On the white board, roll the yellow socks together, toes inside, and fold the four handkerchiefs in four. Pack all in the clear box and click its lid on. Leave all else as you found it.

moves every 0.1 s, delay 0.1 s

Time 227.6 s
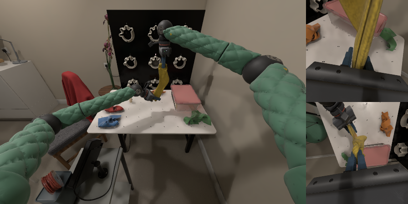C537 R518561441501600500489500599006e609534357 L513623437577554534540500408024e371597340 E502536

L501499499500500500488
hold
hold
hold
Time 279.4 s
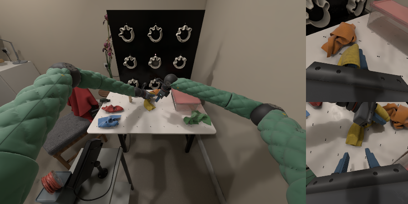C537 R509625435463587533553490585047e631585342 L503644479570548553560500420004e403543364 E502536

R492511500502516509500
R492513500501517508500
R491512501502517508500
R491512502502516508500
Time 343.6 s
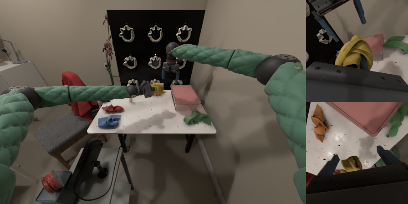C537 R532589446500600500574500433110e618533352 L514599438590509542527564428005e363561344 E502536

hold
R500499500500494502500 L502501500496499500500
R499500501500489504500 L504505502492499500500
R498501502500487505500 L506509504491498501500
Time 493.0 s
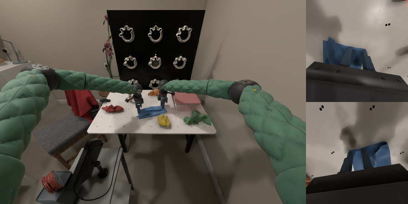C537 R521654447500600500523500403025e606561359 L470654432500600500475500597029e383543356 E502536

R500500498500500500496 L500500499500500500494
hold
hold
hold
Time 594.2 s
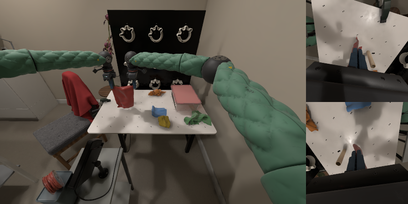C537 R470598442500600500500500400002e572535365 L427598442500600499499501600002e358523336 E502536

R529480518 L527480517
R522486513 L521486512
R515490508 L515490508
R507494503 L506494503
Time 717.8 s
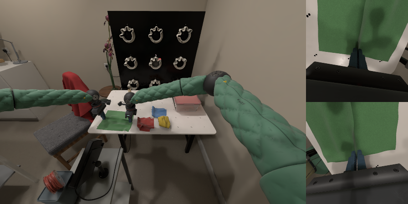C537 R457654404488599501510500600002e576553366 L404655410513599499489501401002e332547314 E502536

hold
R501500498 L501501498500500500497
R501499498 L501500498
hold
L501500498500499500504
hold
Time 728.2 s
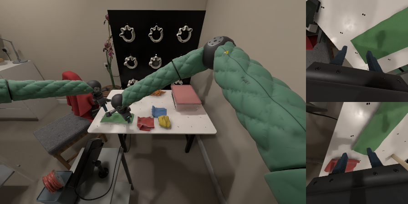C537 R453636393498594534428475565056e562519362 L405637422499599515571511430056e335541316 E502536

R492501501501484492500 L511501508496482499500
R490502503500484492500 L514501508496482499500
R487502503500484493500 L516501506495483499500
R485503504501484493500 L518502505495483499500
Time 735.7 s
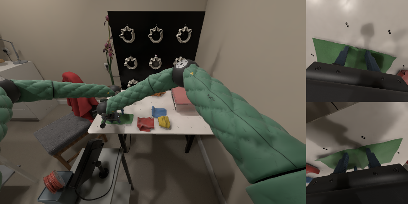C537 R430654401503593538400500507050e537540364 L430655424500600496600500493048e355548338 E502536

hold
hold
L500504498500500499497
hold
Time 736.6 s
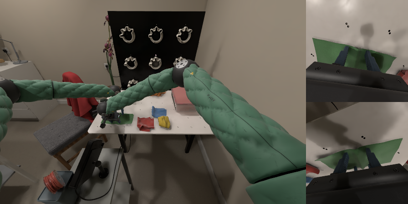C537 R430654401503593538400500507050e537540364 L430655424500600496600500493042e355548338 E502536

R501502499500500500490
hold
hold
hold
R501502499500500500503 L501504498500500500503
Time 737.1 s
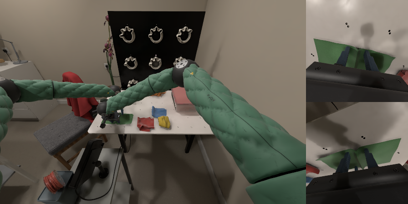C537 R430654401503593538400500507040e537540364 L430655424500600496600500493042e355548339 E502536

hold
R501502499499500500490 L501503498500500499494
R501503499499500500490
R501502499500500500490 L501504498499500500500
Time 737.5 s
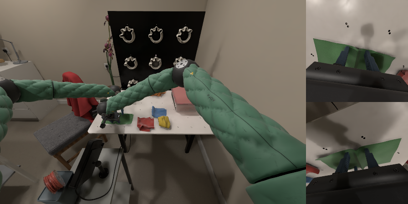C537 R430654401503593537400500507037e537540364 L430655424500600497600500493036e354548338 E502536

R501502499500500500504
R501502499500500500497 L501503498499500500494
hold
hold
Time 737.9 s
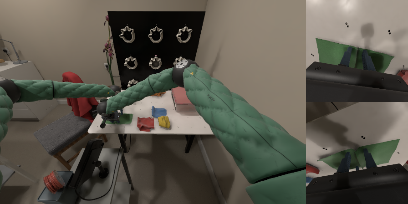C537 R430654401503593538400500507031e537540364 L430655424500600496600500493030e355548339 E502536

hold
R501502499500500500490 L501504498500500500494
R501502499500500500490
R501503499500500500503
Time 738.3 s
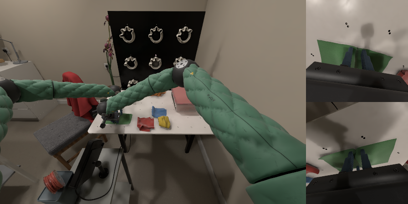C537 R430654401503593538400500507021e537540364 L431655424500600496600500493025e355548338 E502536

hold
R501503499499500500496 L500503498499500499494
hold
L501504498500500500497
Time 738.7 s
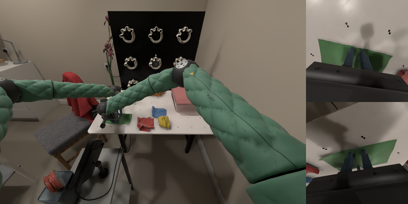C537 R429654401503593537400500507023e537540364 L430655424500600496600499493019e355549338 E502536

L501504498500500500491
hold
L501504498499500500508
hold
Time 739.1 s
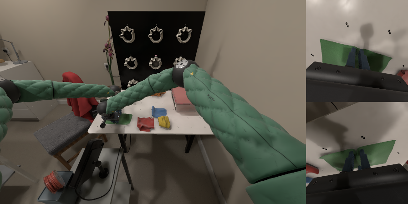C537 R429654401503593537400500507018e537540364 L431655424500600496600500493017e355549338 E502536

hold
R501502499500500500492 L500504498500500500494
hold
R501503499500500500492
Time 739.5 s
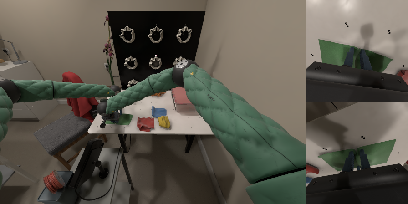C537 R429654401503593538400500507012e537540364 L431655424500600496600500493013e355548338 E502536

L501503498499500500497
hold
hold
R502503499500500500494 L500504498500500500497
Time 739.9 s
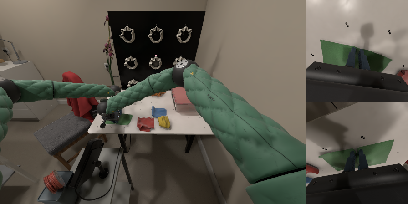C537 R429654401503593538400500507012e537540364 L431655424500600496600500493011e355548339 E502536

R502503499500500500494 L500504498500500500497
R501502499499500500505
hold
R501502499500500500495 L500504499500500500497
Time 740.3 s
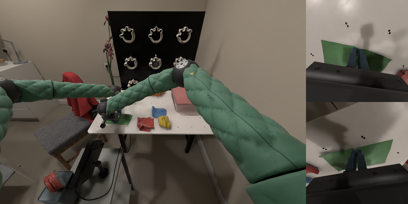C537 R429654401502593537400500507007e537540364 L431655424500600496600500493007e355549338 E502536

hold
L500503498500500500497
hold
hold
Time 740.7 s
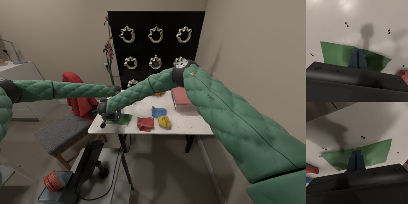C537 R429654401502593538400500507002e537540364 L431655424500600496600500493002e355549338 E502536

L500503499499500500504
hold
R501499499 L500500499
hold
hold
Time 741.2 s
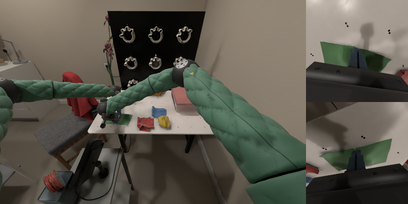C537 R430654401502593538400500507002e538540364 L431655424500600496600499493002e355549338 E502536

R501498498 L500499498
hold
hold
hold
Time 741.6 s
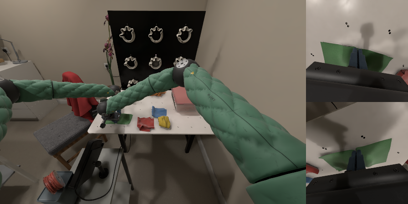C537 R430654401502593538400500507002e538540363 L431655424500600496600499493002e355548337 E502536

hold
R501498498
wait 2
R501499498
hold
R501498498 L501499499
R501494499 L501496499
R500490499 L501491499
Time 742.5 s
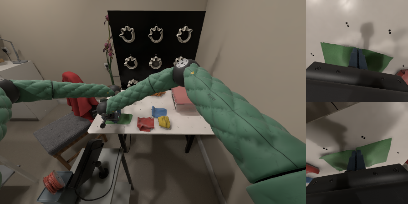C537 R430653401502593538400500507002e538539363 L431654423500600495600499493002e355548337 E502536

R501483499 L501483499
R501478498 L501477499
R501474499 L501474499e502492501
R501474499 L501473499
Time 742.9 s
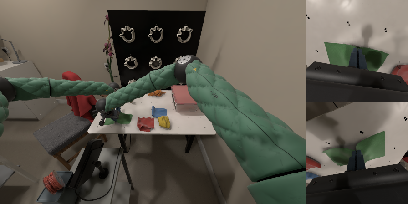C537 R430643400502593538400500507002e540534363 L431645423500600496600499493002e353544336 E502536

R502472500 L502472500
R505471502 L504471502
R507470505 L507470504
R509470507e506489499 L510469507
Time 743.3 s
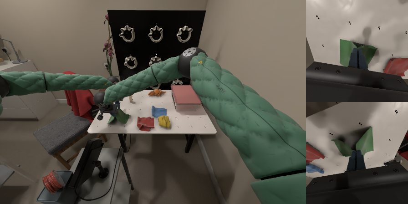C537 R431632402502593538400500507002e543527363 L432633425500600496600499493002e353539335 E502536

R512473508 L512473509
R514479510 L513480509
R518486513 L517486513
R522491518 L523490518e527501521
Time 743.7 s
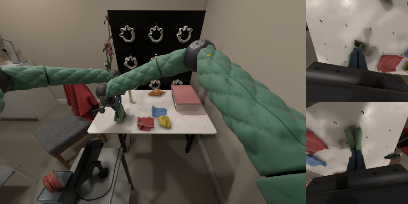C537 R437625407502593538400500507002e549521362 L438626430500600495600499493002e357536339 E502536

R529495523 L529494523e535502526
R533495527 L534494527
R534495527 L534495527
R531495526 L532495525
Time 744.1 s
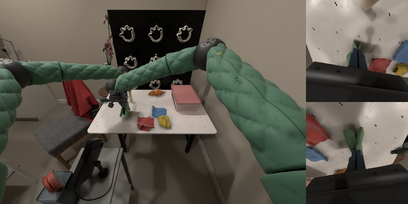C537 R448623417502593537400500507002e559521362 L449624440500600495600500493002e370535348 E502536

R524496520 L525496520
R517497514 L517497513
R509498506 L508498506
hold
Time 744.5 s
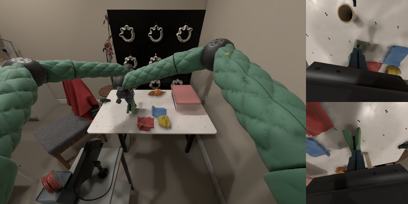C537 R455623423502593537400500507002e564521362 L456624446500600495600500493002e378536352 E502536

hold
hold
hold
hold
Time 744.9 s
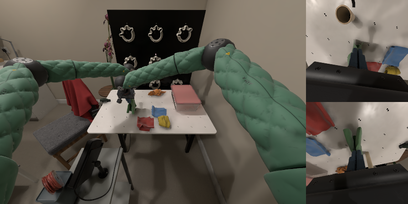C537 R455623423502593538400500507002e564521363 L456624446500600496600499493002e378536353 E502536

L502498499
hold
hold
hold
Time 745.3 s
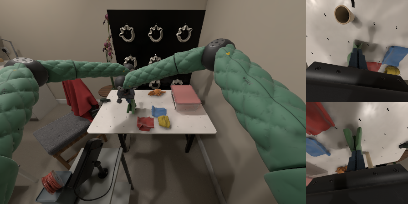C537 R455623423502593538400500507002e564521363 L457624446500600495600499493002e378536353 E502536

hold
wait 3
R500498499 L499498499
R494497501 L494497501
R488495504 L488495504
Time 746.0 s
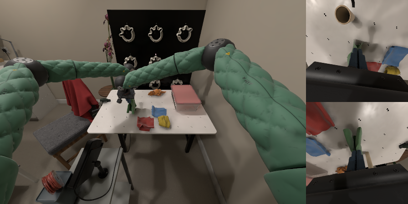C537 R455622423502593538400500507002e563522363 L456624446500600495600500493002e378536352 E502536

R484495506 L484494506
R485496506 L485496506
R492501503500500501500 L493501503501500502500
R499505500500500503500 L500506501501500503500
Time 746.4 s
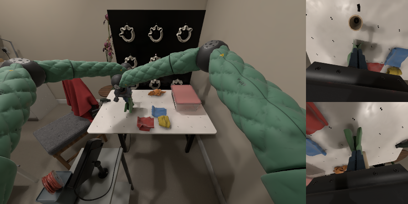C537 R449622426503593537400500507002e558523363 L450623449500600496600499493002e377536352 E502536

R505511499501500504500 L505511499500500504500
R508515498501500505500 L507515498500500504500
R510516498500500505500 L510515498501500505500
R514514498500500507500e516517503 L514514497501500507500
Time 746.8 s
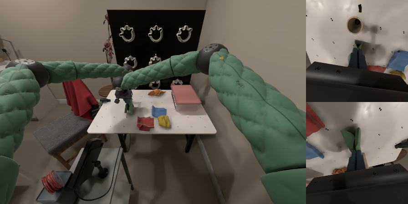C537 R450627426497593538400494507002e563527364 L451628449495600496600505493002e380538354 E502536

R519512497501500507500 L519512496501500508500e531506515
R524512496501500508500 L523512496501500508500e536506517
R525511495500500507500 L525510496501500507500
R525510496500500507500 L525510496500500506500
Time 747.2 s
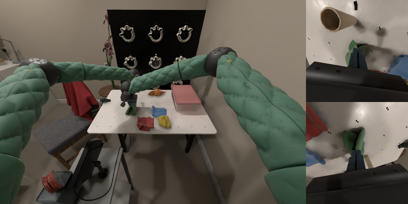C537 R458633425488592539401484507002e575530364 L459634448485599497599515493002e390538358 E502536

R525510496501500506500 L525510496500500506500
R525510496501500506500 L526509496501500506500
R525511495500500506500 L526510495501500506500
R527513495500500506500 L526512494501500505500
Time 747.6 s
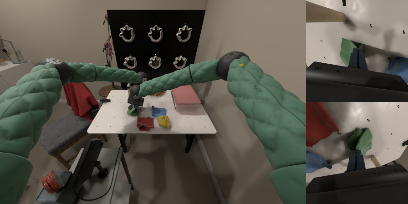C537 R468638424480590539403476507002e588534362 L469639447476597498597523493002e401539363 E502536

R526514495500500505500 L525514495501500505500
R526515495500500504500 L526515495500500505500
R524516495500500504500 L525516495500500505500
R523517495501500504500 L524516495500500504500
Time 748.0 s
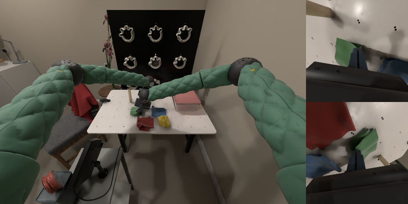C537 R478644423475589539405470507002e599540360 L479645445470595498595530493002e412543366 E502536

R521515496501500504500e517518496 L520514496501500504500
R515510496501500504500 L515510497501500503500
R508505498 L508505498501500502500
hold
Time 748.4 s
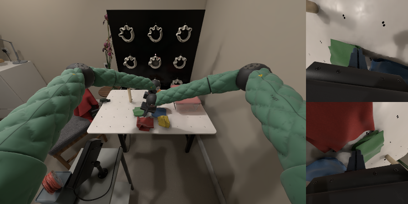C537 R485650421470586540407464507002e606544358 L486651444465594498593535493002e419546367 E502536

hold
hold
hold
hold
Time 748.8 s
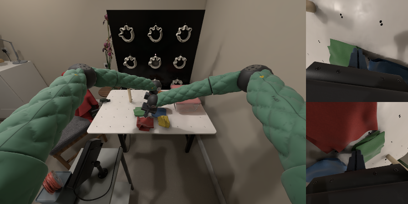C537 R485650422470586540407464507002e607544358 L487651444465593499593535493002e419546368 E502536

R499499499 L499499499
hold
hold
L499498498
hold
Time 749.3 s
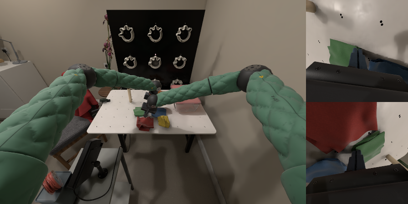C537 R485650422470586540407464507002e606544358 L486651444465593499593535493002e419546367 E502536

hold
hold
R500498499500500500514 L500498499500500500515
R500498499500500500526 L501497499500500500526
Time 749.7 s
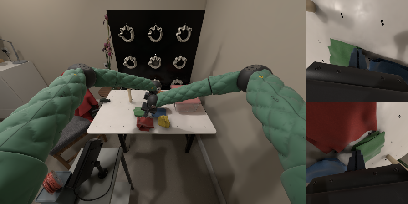C537 R485650422470586540407464507002e606544358 L486651444465593498593535493008e419546367 E502536

R501497498 L501496499
R502494496500500500525 L502494499
R504485493 L505485499
R507476488 L509474499500500500504e514494502
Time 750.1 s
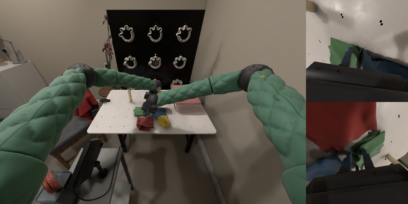C537 R486647420470587540407464507029e608542357 L488648444465594498593535493032e419545367 E502536

R509472486 L511468499
R509473487 L510470499
R505484492 L506482499
R501494496500500500503
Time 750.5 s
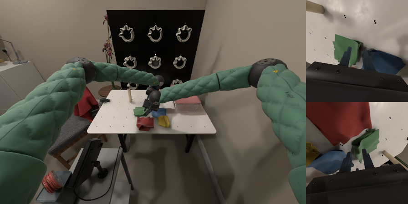C537 R489638417469586540407464507029e613536355 L491638444465594499593535493032e421538368 E502536

hold
L498499500
hold
hold
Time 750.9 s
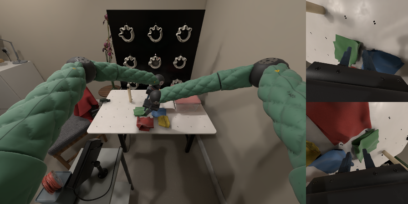C537 R489639416469586540407464507032e613536355 L491639444465593498593535493032e421538367 E502536

L500498498
hold
hold
R503497497497506500503 L499492504503501498505
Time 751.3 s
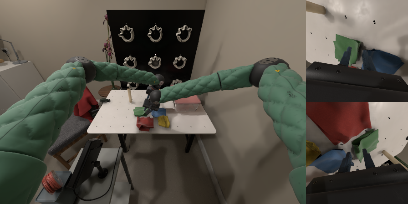C537 R489638416469586540407464507032e613536355 L491639444465593498593535493032e421538367 E502536

R506495495494512501505e495500502 L498483509507502495509
R510491492493516501500 L496473515509503493500
R513490490493516501500 L496468518509503493505
R517490490493516501500 L496470523509503493500
